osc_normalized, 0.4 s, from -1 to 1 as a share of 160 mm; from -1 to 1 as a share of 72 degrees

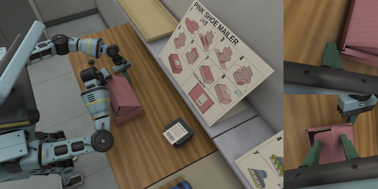R 538 46 985, 41 36 -84, 89 2 45, 44. L 681 78 864, 17 -63 -76, -98 -8 -16, 0. Base. Camera 404 -673 1905, 24 49 -84, 90 -45 0

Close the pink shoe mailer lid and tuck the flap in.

[-0.062, -0.001, -0.138, 0.002, -0.187, -0.006, 0.21, 0.000, 0.000, 0.000, 0.000, 0.000, 0.000, 1.00, 0.000, 0.000, 0.000]
